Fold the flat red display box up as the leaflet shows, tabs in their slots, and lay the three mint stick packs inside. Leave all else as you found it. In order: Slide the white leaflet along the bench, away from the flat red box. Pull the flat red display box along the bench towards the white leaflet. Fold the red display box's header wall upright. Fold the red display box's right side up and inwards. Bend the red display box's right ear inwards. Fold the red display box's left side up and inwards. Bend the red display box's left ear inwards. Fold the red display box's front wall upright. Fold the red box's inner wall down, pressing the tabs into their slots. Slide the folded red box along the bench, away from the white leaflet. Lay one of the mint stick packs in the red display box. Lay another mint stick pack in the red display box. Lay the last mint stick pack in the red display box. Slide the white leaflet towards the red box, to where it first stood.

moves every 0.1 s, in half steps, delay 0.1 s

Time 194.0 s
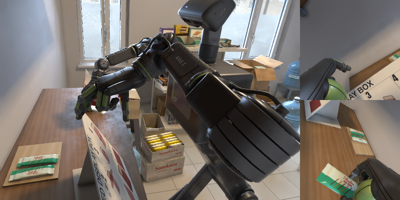C525 R438631496500600500460500408025t515520624i514576625m506546563r490542556l478542551e504558558 L477569367476597490590526535096t516512623i523399626m506394626r490460566l479461559e538543310

R504480585500544500500e547436496
R492482596500550500500e544450495
R482486601500554500500
R477492598500554500500
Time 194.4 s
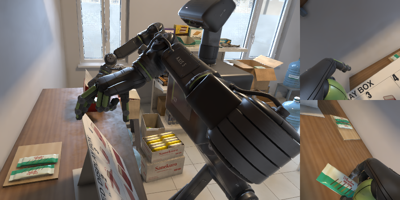C525 R439627514500600500434500425025t515520624i514576625m506546563r490542556l478542551e514542557 L477569367476597490590526535096t516512623i523399626m506394626r490460566l479461559e538543310

R474496594502554501500
R474500593503552499500
R474500593503552499500
R479500577502544501500
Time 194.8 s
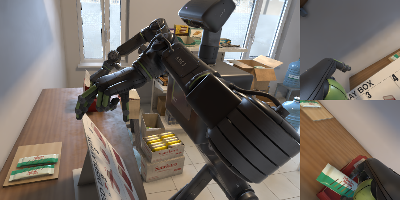C525 R433626535500600500410500457025t515520624i514576625m506546563r490542556l478542551e516537555 L477569367476597490590526535096t516512623i523399626m506394626r490460566l479461559e538543310

R490498539502524501500
R499496508
hold
hold
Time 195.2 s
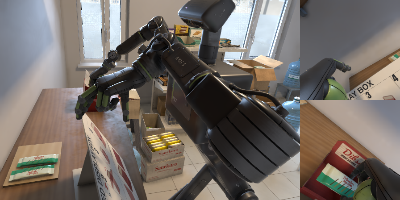C525 R430627546500600500403500477025t515520624i514576625m506546563r490542556l478542551e514535554 L477569367476597490590526535096t516512623i523399626m506394626r490460566l479461559e538543310

hold
hold
R501498496
hold
hold
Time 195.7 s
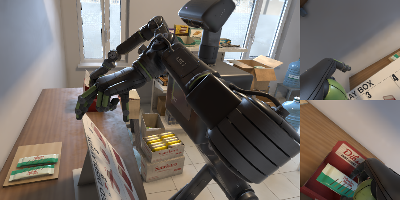C525 R430627545500600500403500476025t515520624i514576625m506546563r490542556l478542551e514534554 L477569367476597490590526535096t516512623i523399626m506394626r490460566l479461559e538543310

hold
R489520496
R478542495
R478550495
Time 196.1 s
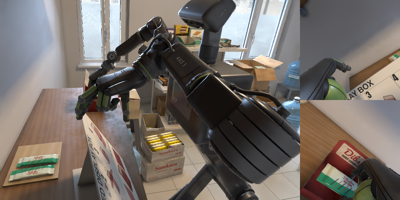C525 R429630545500600500403500476025t515520624i514576625m506546563r490542556l478542551e513536554 L477569367476597490590526535096t516512623i523399626m506394626r490460566l479461559e538543310

R484546497
R492542498
R501538496
R505536497
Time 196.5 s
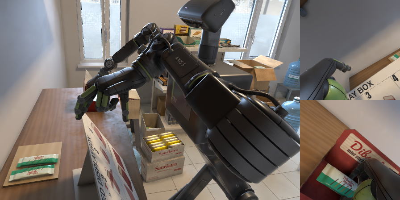C525 R425640544500600500403500476025t515520624i514576625m506546563r490542556l478542551e507544555 L477569367476597490590526535096t516512623i523399626m506394626r490460566l479461559e538543310

R503534499
R503528499
R503522499t500509499i501491499r500501500
R503510499t500503500i500497500
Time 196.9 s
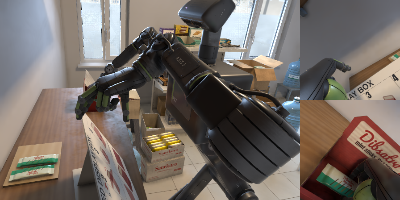C525 R426648544500600500403500476025t515520624i514576625m506546563r490542556l478542551e505549556 L477569367476597490590526535096t516512623i523399626m506394626r490460566l479461559e538543310

R503502499t500499500i500501500r500499500
Rt500497500i500504500r500499500
Rt500496500i500506500
Rt500494500i500506500m500499505r500499504l500499503
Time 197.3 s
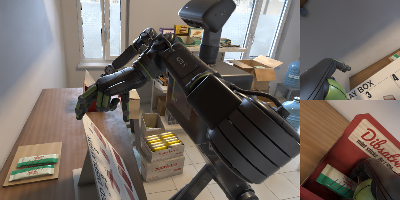C525 R425648544500600500403500476029t515517625i514577625m506546563r490542556l478542551e504550556 L477569367476597490590526535096t516512623i523399626m506394626r490460566l479461559e538543310

Rt500494500i500506500m500498507
Rt500495499i501506500m500498507r500499507l501498506
Rt500496499m500500506l501499503
Rt500499500m500500504r500500504
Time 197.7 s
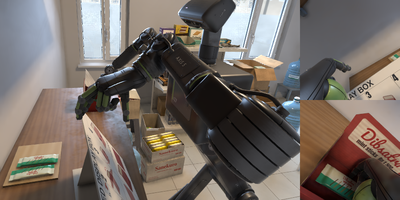C525 R425649544500600500403500476036t515511624i515582625m506543570r490540562l478540555e504550556 L477569367476597490590526535096t516512623i523399626m506394626r490460566l479461559e538543310

Rt500501500m500500503r500500502l500500502
Rr500500502
Rt500503500i500498500l500499503
R503496499t500507500i500492500m500500499r500500499l501500501
R503480499t501511499i501488499m500500497r500500497l501501498
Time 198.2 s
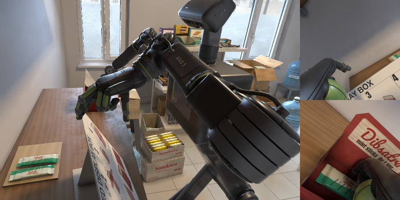C525 R425649544499600500403499476036t515512624i515583625m506543574r490540566l478539558e504550556 L477569367476597490590526535096t516512623i523399626m506394626r490460566l479461559e538543310

R504458499t500499500i500499500m500500501r500500501l500500501
R507444498t500495500i500505500
R509444499t500494501r500500502l500500502
R506466500t500497500l500500501
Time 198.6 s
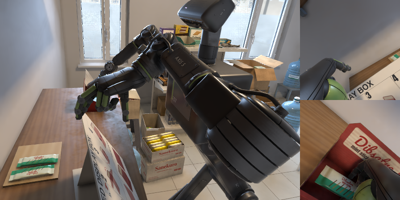C525 R426642544500600500403500476031t515515624i515579625m506543574r490540566l479539559e506545556 L477569367476597490590526535096t516512623i523399626m506394626r490460566l479461559e538543310

hold
Rt500501500
R501498498
R503496499
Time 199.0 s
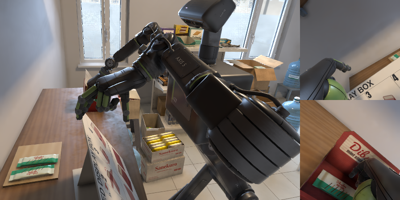C525 R426638545500600500403500476035t515512624i515581625m506543574r490540566l478539560e508543555 L477569367476597490590526535096t516512623i523399626m506394626r490460566l479461559e538543310

hold
hold
hold
R521464500
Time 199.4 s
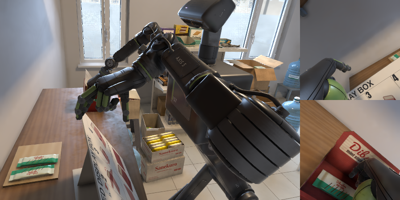C525 R426638545500600500403500476034t515513624i515581625m506543574r490540566l478539560e508543555 L477569367476597490590526535096t516512623i523399626m506394626r490460566l479461559e538543310

R540434498497494501500t500499500
R546430469493478502500
R540452435487460502500
R530470415484446503500
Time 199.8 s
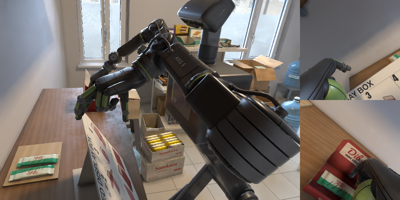C525 R433628542499600498405499470035t515512624i515581625m506543575r490540566l478539560e518538556 L477569367476597490590526535096t516512623i523399626m506394626r490460566l479461559e538543310

R523482404482440503500t500499500i500501500e506554519
R517488396480440502500e487548513
R512490392482440503500t500498500i500502500
R501492387486444504500
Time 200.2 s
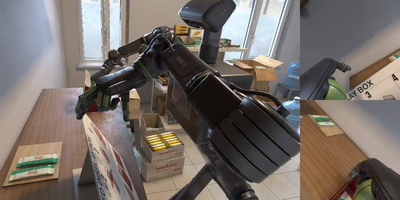C525 R438623522501599486425491434036t515512624i515582625m506543575r490540566l478539560e521548560 L477569367476597490590526535096t516512623i523399626m506394626r490460566l479461559e538543310

R489494385489448503500
R476500387494454504500
R464504392498462506500t500499500i500501500
R455506393500468506500
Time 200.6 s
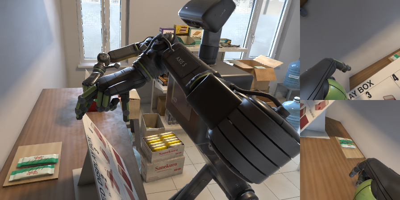C525 R436623498505598479457483411038t515510624i515583625m506543575r490540566l478539560e508564559 L477569367476597490590526535096t516512623i523399626m506394626r490460566l479461559e538543310

R452508394502472507500t500499500i500501500
R452508394504474508500t500499500
R454506395504474508500t500499500i500501500
R458506396504474508500t500499500e418542417 L505498497
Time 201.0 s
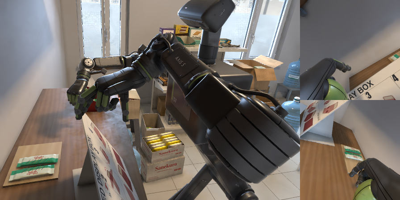C525 R425625475505598482478483404039t515509624i515584625m506543575r490540566l478539560e488585548 L476569367476597490590526535096t516512623i523399626m506394626r490460566l479461559e538543310

R462508397504476508500t500498500i500502500
R464506398506476506500t500499500
R466508397509476505500t500499500
R467508399510478507500
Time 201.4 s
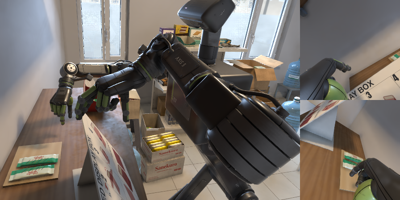C525 R416627453504599486497486401041t515508624i515586625m506543575r490540566l478539560e470592528 L477569367476597490590526535096t516512623i523399626m506394626r490460566l479461559e538543310

R471506400508478507500t500499500
R473506403509478505500
R473506403509480505500t500499500i500501501
R471506407509480505500
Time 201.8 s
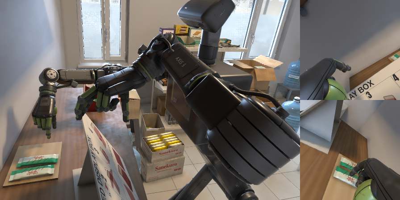C525 R408629432503600494515493401042t515507625i515586625m506543575r490540566l478539560e458592504 L477569367476597490590526535096t516512623i523399626m506394626r490460566l479461559e538543310

R474506412509482505500i500501500
R485504443507488504500
R496500480
R501498504499500502500
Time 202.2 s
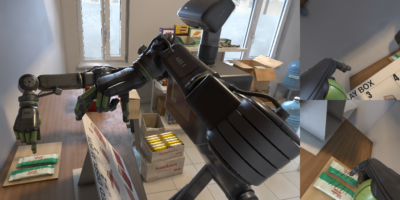C525 R403631414501600500528500404043t515507625i515587625m506543575r490540566l478539560e455585477 L477570366476597490590526535096t516512623i523399626m506394626r490460566l479461559e538543310

R502498507
hold
hold
hold
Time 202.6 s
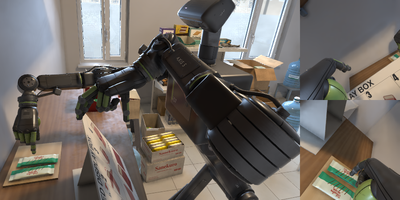C525 R403631415500600500528500404044t515507625i515588625m506543575r490540566l478539560e455585477 L477569367476597490590526535096t516512623i523399626m506394626r490460566l479461559e538543310

R503498503
hold
hold
hold
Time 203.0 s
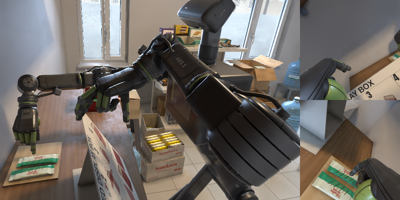C525 R403631414500600500528500404044t515507625i515588625m506543575r490540566l478539560e455586478 L477570367476597490590526535096t516512623i523399626m506394626r490460566l479461559e538543310

hold
R502514501t500501500i500498500
R502528501t500505500i500493500m500500498r500500499l501500498
R504536501t500504500i500495500m500500499r499500500l501500500
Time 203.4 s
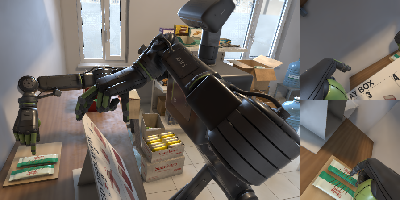C525 R403634415500600500528500404043t515507625i515586625m506543574r490540566l478539560e455586477 L477569367476597490590526535096t516512623i523399626m506394626r490460566l479461559e538543310

R501534503t500504500i500496500m500500501r500500501
R501534503t500501500i500498500m500500501r500500501
R504530501t500505500i500493500m500500499r500500499l500500499
R504524501t500501500i500498500m500500499r500500499l500500499
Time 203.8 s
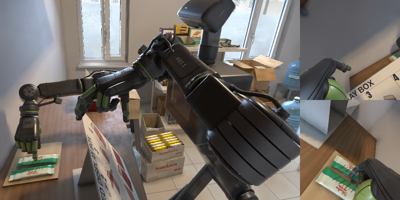C525 R402641415500600500528500404035t515511625i515581625m506543574r490540566l479539560e456589475 L477570367476597490590526535096t516512623i523399626m506394626r490460566l479461559e538543310

R501518503i500502500m500500501
R501516503m500500501l500500501
R504514501r500500501
R503508503
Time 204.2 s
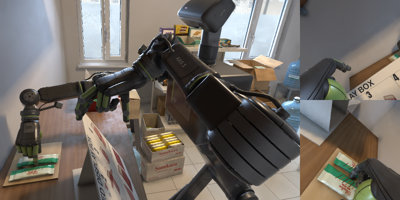C525 R402646414500600500528500404035t515512625i515581625m506543574r490540566l479539559e456591474 L477569367476597490590526535096t516512623i523399626m506394626r490460566l479461559e538543310

hold
hold
Rt500505500i500495500
hold
Rt500505500i500495500
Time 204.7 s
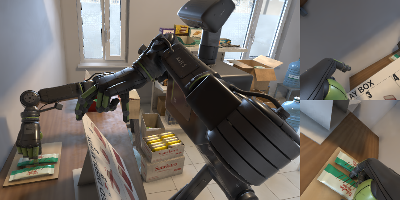C525 R402647415500600500528500404033t515513625i515580625m506543574r490540566l479539560e457591473 L477570367476597490590526535096t516512623i523399626m506394626r490460566l479461559e538543310

Rt500504500i500495500
Rt499500500i500499500
Rt500503499i500496499m500500499r500500499l500500499
Rt501508499i501492499m500500497r500500497l500500497
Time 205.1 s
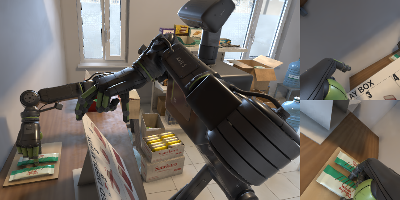C525 R402647415500600500528500404028t515516625i515576625m506543574r490540566l479539560e457591473 L477570367476597490590526535096t516512623i523399626m506394626r490460566l479461559e538543310

Rt501512498i501489498l501500497
Rm500500497r500500497
R504498501t501512498i501489498m500500497r500500497l501501497
R504498499m500500497r500500497
R505496497m500500497r500500497l500500498
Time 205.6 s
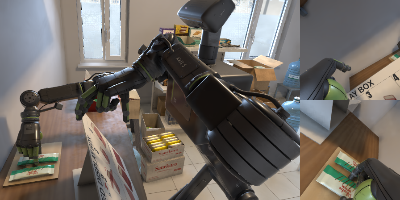C525 R402647415500600500528500404025t515518624i515574625m506543570r490540562l479540556e457591473 L477570367476597490590526535096t516512623i523399626m506394626r490460566l479461559e538543310

R505496497m500500497r500500497l500500498
hold
Rm500500497r500501497l500501498
hold
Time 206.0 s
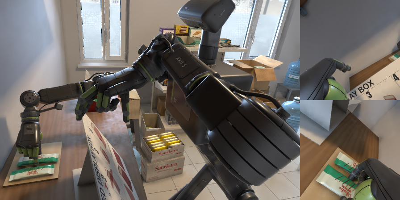C525 R403647414500600500528500404025t516519624i515574625m506543566r490540559l479540553e457591473 L477570367476597490590526535096t516512623i523399626m506394626r490460566l479461559e538543310

hold
Rm500501498r499501499l500501499
hold
R503496503
Rt500511498r500502499
hold
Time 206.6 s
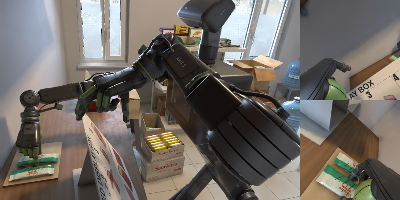C525 R403646414500600500528500404026t516519624i515574625m506545563r490542556l478542551e457591473 L477570367476597490590526535096t516512623i523399626m506394626r490460566l479461559e538543310

hold
R503478503e496486507
R504456506
R508434515500504500500
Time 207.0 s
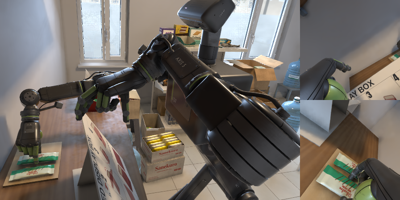C525 R403644414500600500528501404026t515519624i515574625m506545563r490543556l478542551e456591474 L477570367476597490590526535096t516512623i523399626m506394626r490460566l479461559e538543310

R515430530500510500500
R524448556500518500500
R535474581500526500500
R544488598498532499500
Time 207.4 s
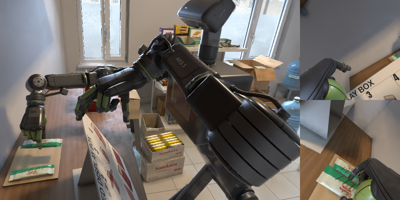C525 R406632422500600501518501402026t515519624i515574625m506545563r490543556l478542551e455589489 L477570367476597491590526535096t516512623i523399626m506394626r490460566l479461559e538543310

R548488606498536499500e545508641
R550488606500538500500e554494633
R550490606501538498500e563486623
R550490606499538497500
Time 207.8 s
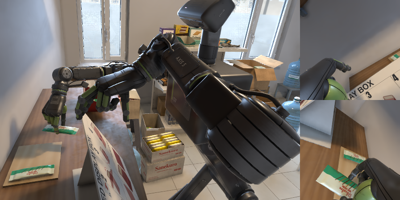C525 R416630445499600500491500400026t515519624i515574625m506545563r490543556l478542551e465591520 L477569367476597490590526535096t516512623i523399626m506394626r490460566l479461559e538543310

R550488606499538497500
R550488606500536500500
R547488608500536500500
R547488608501538498500
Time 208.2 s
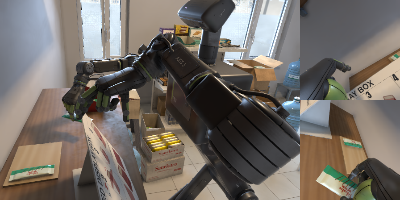C525 R426628468499600500463499407026t515519624i515574625m506545563r490543556l478542551e482585544 L477569367476597490590526535096t516512623i523399626m506394626r490460566l479461559e538543310

R547488608501538498500
R543488608500538500500
R538488611500540500500
R527488612501542498500e588422520
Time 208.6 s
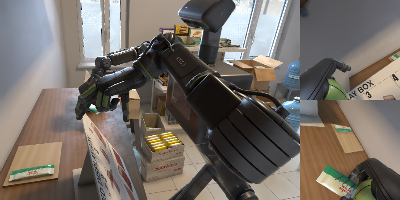C525 R436626492499600500438499421026t515519624i515574625m506545563r490543556l478542551e504568558 L477569367476597490590526535096t516512623i523399626m506394626r490460566l479461559e538543310

R516488614503542499500e577440510
R501488614502542501500
R490490610500540500500
R483498606501538498500
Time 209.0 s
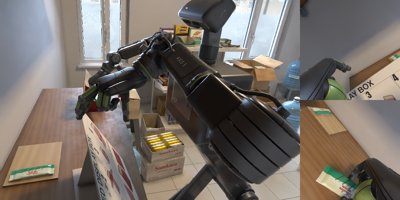C525 R438624517499600500417499444026t515519624i515574625m506545563r490543556l478542551e521554561 L477569367476597490590526535096t516512623i523399626m506394626r490460566l479461559e538543310

R479502605503538499500
R477506604502536501500
R479508598502534501500
R485504567500524500500
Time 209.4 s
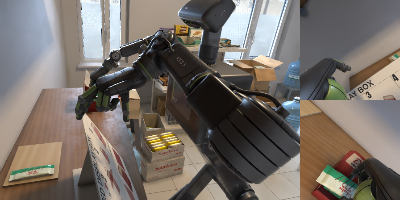C525 R433625540500600500405500469026t515519624i515574625m506545563r490543556l478542551e525551561 L477569367476597490590526535096t516512623i523399626m506394626r490460566l479461559e538543310

R494500525
Rt502511498
hold
R503496497502500501500
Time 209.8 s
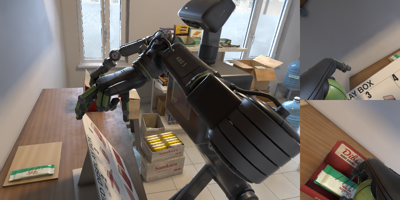C525 R431625546500600500403500477026t516519624i515574625m506545563r490543556l478542551e524551561 L477569367476597490590526535096t516512623i523399626m506394626r490460566l479461559e538543309

hold
R498506499
R485528495
R475548492
